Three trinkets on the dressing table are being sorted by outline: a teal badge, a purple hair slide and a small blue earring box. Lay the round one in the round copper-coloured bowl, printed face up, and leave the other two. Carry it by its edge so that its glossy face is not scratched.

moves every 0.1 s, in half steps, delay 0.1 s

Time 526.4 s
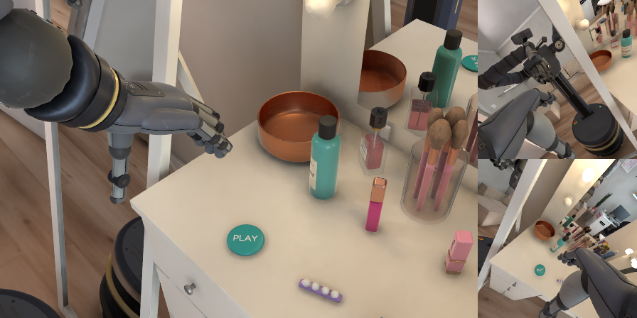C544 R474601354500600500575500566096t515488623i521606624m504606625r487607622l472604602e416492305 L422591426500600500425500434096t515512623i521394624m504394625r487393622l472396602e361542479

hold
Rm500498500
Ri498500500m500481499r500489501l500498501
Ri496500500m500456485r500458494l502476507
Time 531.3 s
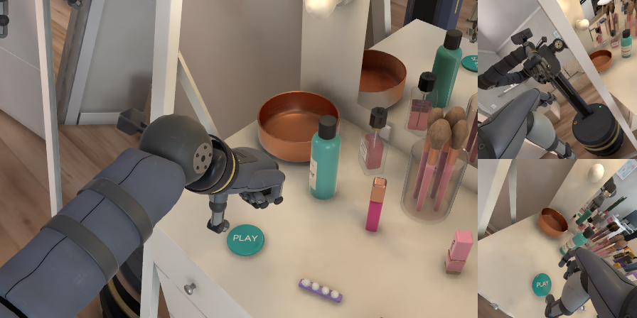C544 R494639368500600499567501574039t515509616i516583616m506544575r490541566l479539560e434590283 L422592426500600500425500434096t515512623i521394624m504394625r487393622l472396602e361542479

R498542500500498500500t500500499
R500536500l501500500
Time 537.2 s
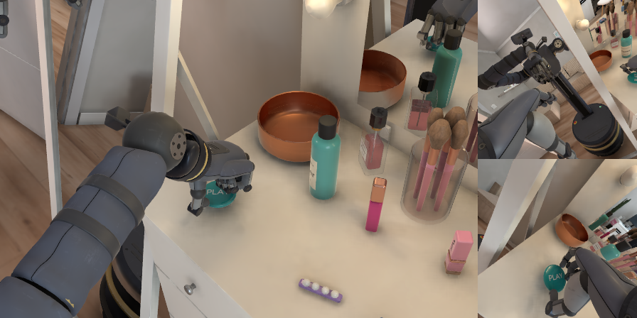C544 R485647386500600500566500575030t516517607i516579608m506544567r491540560l479540554e434604295 L422592426500600500425500434096t515512623i521394624m504394625r487393622l472396602e361542479

R500464500m500500497r499501498l500500498
R500478500
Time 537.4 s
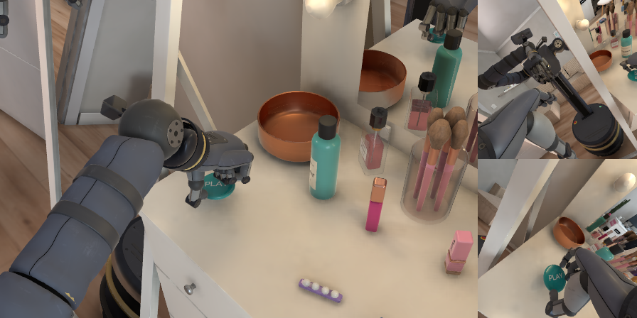C544 R485643386500600500566500575030t516517607i516579608m506544566r490541559l479541553e435603295 L422592426500600500425500434096t515512623i521394624m504394625r487393622l472396602e361542479

Rm500500497r500501498l500501498
hold
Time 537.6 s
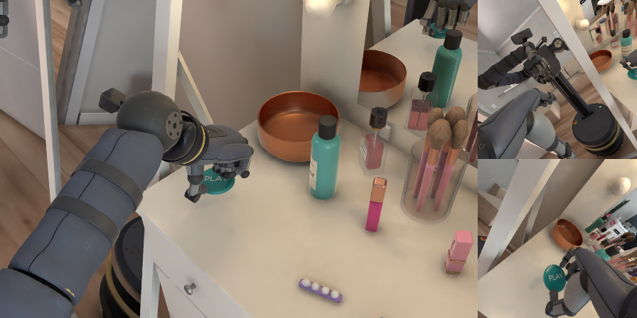C544 R484642386500600500566500575030t516517607i516579608m506544565r490541558l479540552e435603295 L422592426500600500425500434096t515512623i521394624m504394625r487393622l472396602e361542479

hold
R508498513500498500500m500501499r499501499l500501500
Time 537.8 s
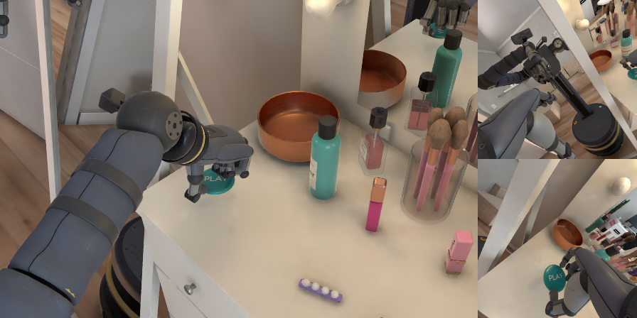C544 R485642386500600500566500575030t516517607i516579608m506544563r490541557l479541551e435603295 L422592426500600500425500434096t515512623i521394624m504394625r487393622l472396602e361542479

R518496527500496500500
R530492541500494500500
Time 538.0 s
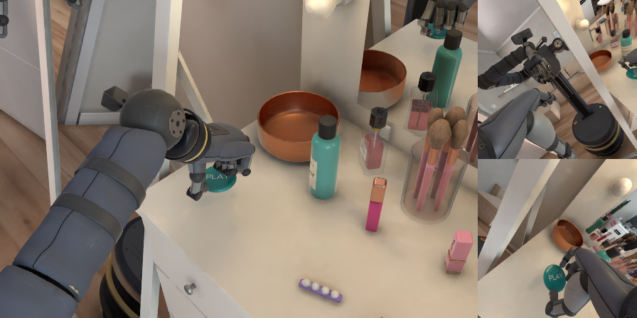C544 R486642388500600500566500575030t516517607i516579608m506545563r490542556l478542551e435603296 L422591426500600500425500434096t515512623i521394624m504394625r487393622l472396602e361542479

R540490551500492500500
R554488564500492500500
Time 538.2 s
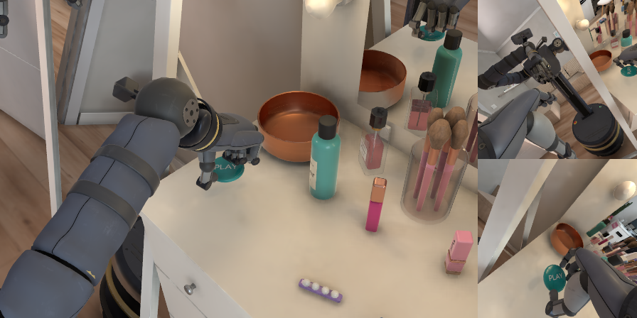C544 R491641394500600500563500578030t516517607i516579608m506545562r490542556l478542551e439605305 L422592426500600500425500434096t515512623i521394624m504394625r487393622l472396602e361542479

R565488572500492500500
R573488573500494498500
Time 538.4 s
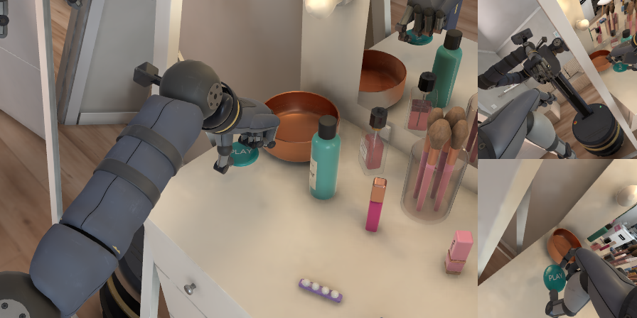C544 R496640400499600500561500579030t516517607i516579608m506545562r490542556l478542551e441606310 L422591426500600500425500434096t515512623i521394624m504394625r487393622l472396602e361542479

R575490570
R567494562
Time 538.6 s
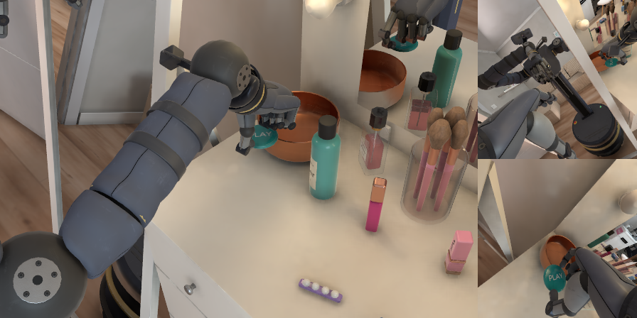C544 R506639410499600500559500580030t516517607i516579608m506545562r490542556l478542551e447605326 L422592426500600500425500434096t515512623i521394624m504394625r487393622l472396602e361542479

R556496554500502498500
R541498545
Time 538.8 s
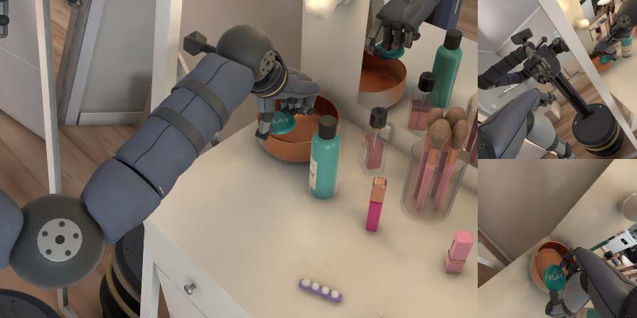C544 R511639414499600500560500580030t516517607i516579608m506545562r490542556l478542551e448604331 L422592426500600500425500434096t515512623i521394624m504394625r487393622l472396602e361542479

R528500537
R518502525
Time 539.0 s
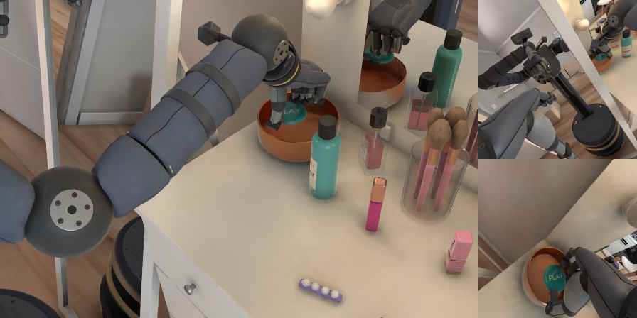C544 R515638419499600500560500580030t516517607i516579608m506545562r490542556l478542551e450602339 L422592426500600500425500434096t515512623i521394624m504394625r487393622l472396602e361542479

R511502518
R505500509
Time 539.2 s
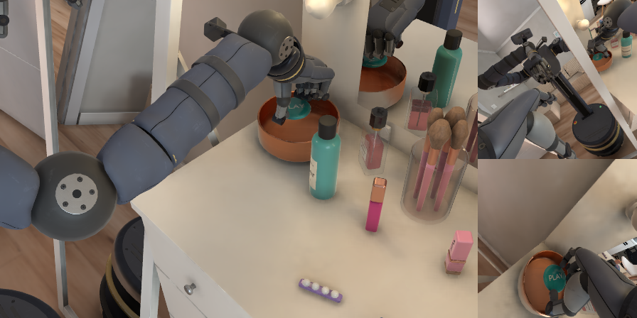C544 R517638422500600500560500580030t516517607i516579608m506545562r490542556l478542551e450601343 L422592426500600500425500434096t515512623i521394624m504394625r487393622l472396602e361542479

hold
hold
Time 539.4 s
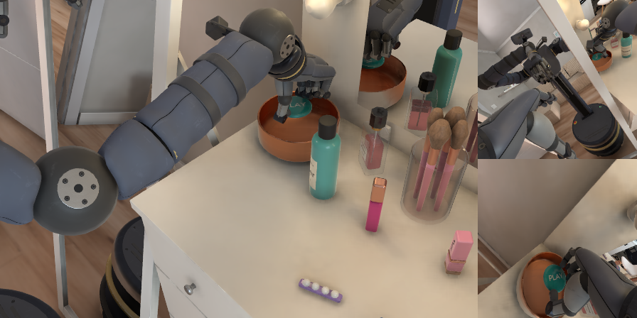C544 R517639423500600500560500580030t516517607i516579608m506545562r490542556l478542551e450600345 L422592426500600500425500434096t515512623i521394624m504394625r487393622l472396602e361542479

R504508503
R505518507
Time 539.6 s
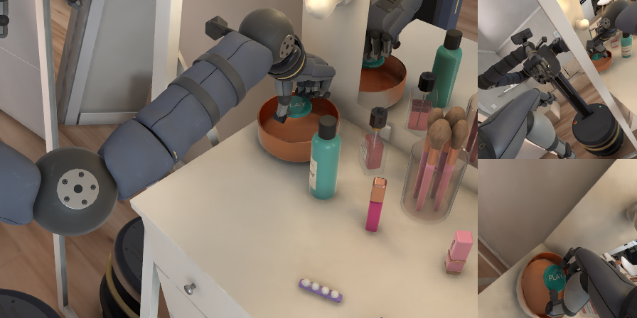C544 R517639423500600500560500580030t516517607i516579608m506545562r490542556l478542551e450600345 L422592426500600500425500434096t515512623i521394624m504394625r487393622l472396602e361542479

R503528507
R504534503
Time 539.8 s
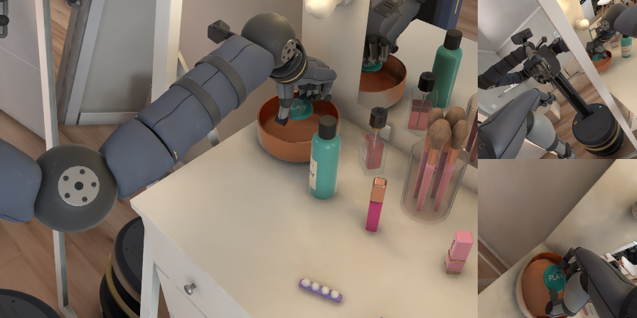C544 R518641424500600500560500580030t516517607i516579608m506545562r490542556l478542551e450600346 L422592426500600500425500434096t515512623i521394624m504394625r487393622l472396602e361542479

R502538502
R500538500
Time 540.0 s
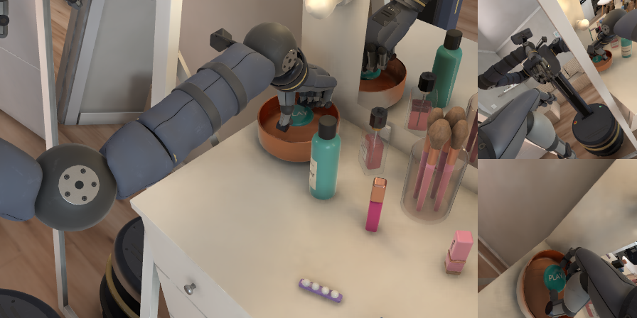C544 R518646424500600500560500580030t516517607i516579608m506545562r490542556l478542551e449602348 L422592426500600500425500434096t515512623i521394624m504394625r487393622l472396602e361542479

R498534500
R498526500
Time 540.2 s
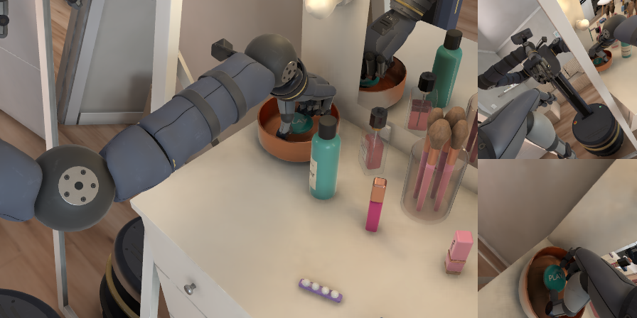C544 R518649424500600500560500580030t516517607i516579608m506545562r490542556l478542551e449602348 L422592426500600500425500434096t515512623i521394624m504394625r487393622l472396602e361542479

R500520500
R500514500
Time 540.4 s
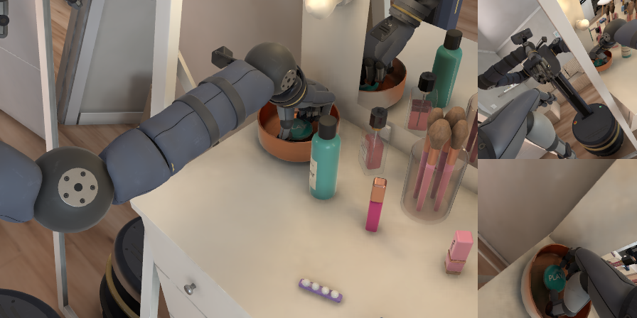C544 R518652424500600500560500580030t516517607i516579608m506545562r490542556l478542551e448603348 L422592426500600500425500434096t515512623i521394624m504394625r487393622l472396602e361542479

R500508500
R500504500
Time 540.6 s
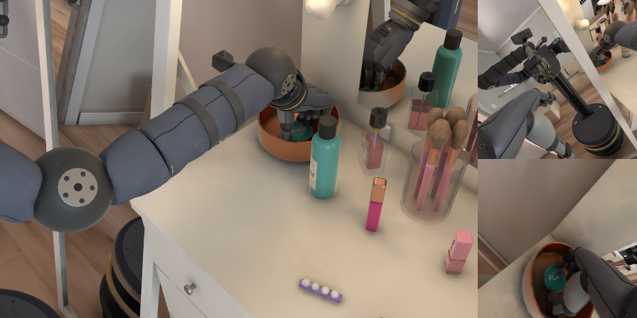C544 R518654424500600500560500580030t516517607i516579608m506545562r490542556l478542551e448604349 L422592426500600500425500434096t515512623i521394624m504394625r487393622l472396602e361542479

R500502500
hold
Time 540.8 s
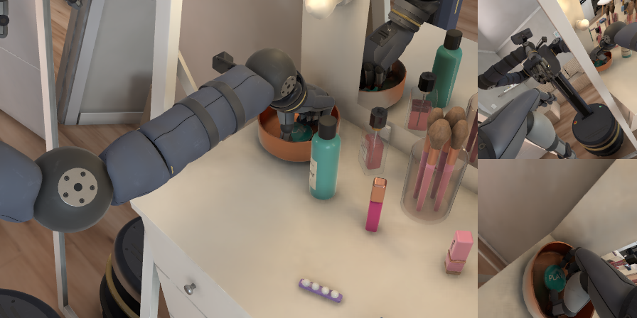C544 R518654424500600500560500580030t516517607i516579608m506545562r490542556l478542551e448604349 L422592426500600500425500434096t515512623i521394624m504394625r487393622l472396602e361542479

hold
R500498500t500503499i501496499
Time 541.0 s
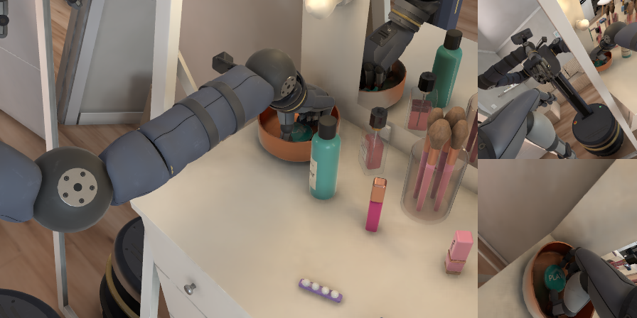C544 R518654424500600500560500580030t516517607i516579608m506545562r490542556l478542551e448604349 L422592426500600500425500434096t515512623i521394624m504394625r487393622l472396602e361542479

R500494500t499500500i500499500
R500492500t500498500i500502502
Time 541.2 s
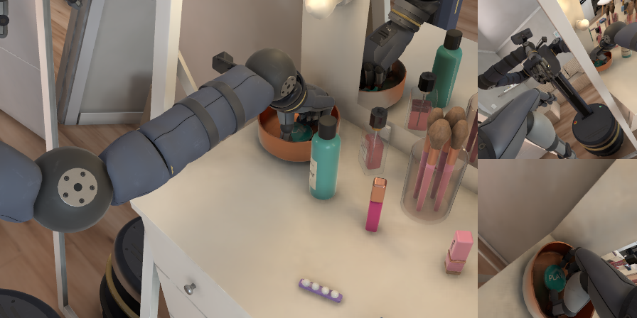C544 R518654424500600500560500580030t516516607i516579608m506545562r490542556l478542551e448604349 L422592426500600500425500434096t515512623i521394624m504394625r487393622l472396602e361542479

R500490500t499497502i499503505
R500482500t499494506i499505507m500499502r500499502l500499501
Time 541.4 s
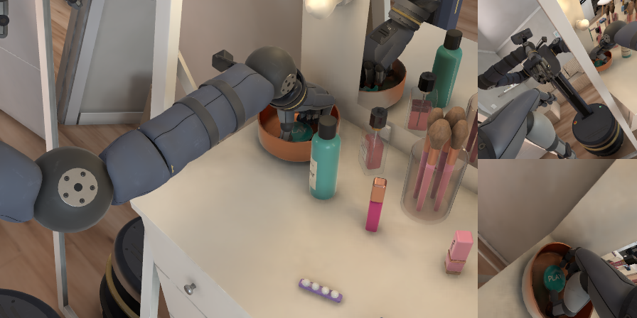C544 R518653424500600500560500580032t516515608i516580610m506545562r490542556l478542551e448604349 L422592426500600500425500434096t515512623i521394624m504394625r487393622l472396602e361542479

R500470500i499502503m500499506r500500504l500498503
R500456500t500498503i500500501r500499503l501498506
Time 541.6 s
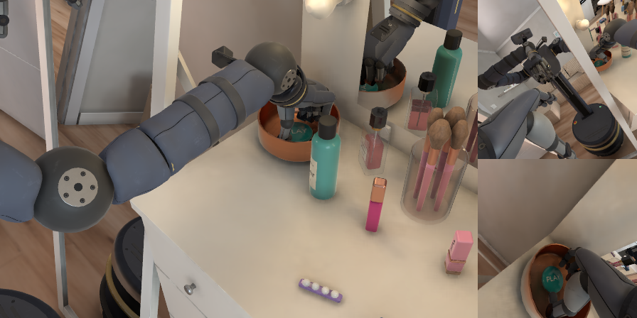C544 R518650424500600500560500580038t515511613i515584615m506544565r490541558l478541553e448603348 L422592426500600500425500434096t515512623i521394624m504394625r487393622l472396602e361542479

R498444500m500500506r500499506l500499504
R496428497m500500506l500500503
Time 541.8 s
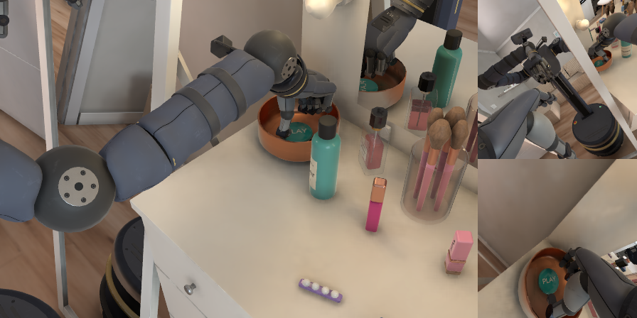C544 R518644424500600500560500580037t515511613i515583614m506544569r490541561l478540556e449601347 L422592426500600500425500434096t515512623i521394624m504394625r487393622l472396602e361542479

R492420488t500498504i500504506r500499505l500500502
R479422468t500493510i500512511m500500503r500500502
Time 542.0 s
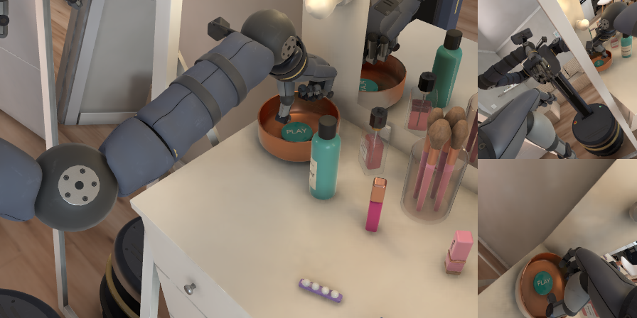C544 R518637423500600500560500580037t515511613i515583615m506544572r490540564l478540557e450600346 L422592426500600500425500434096t515512623i521394624m504394625r487393622l472396602e361542479

R466430448t500482510i500518509r500500502
R462442439t496481505i500514503l501500501
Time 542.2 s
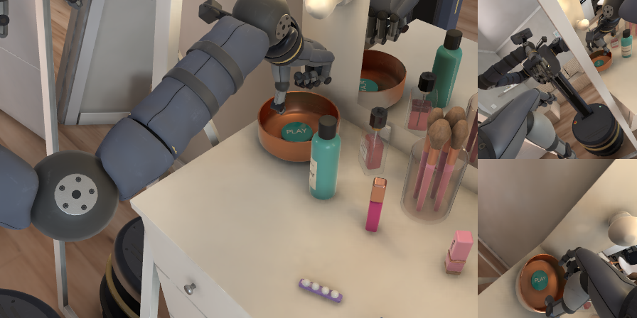C544 R514627417501600500560499580054t515502623i515597625m506544574r490540565l478540558e451599338 L422592427500600500425500434096t515512623i521394624m504394625r487393622l472396602e361542479

R461452441500498502500t502486500i500508499
R466462450t501494499l501499501e500490439
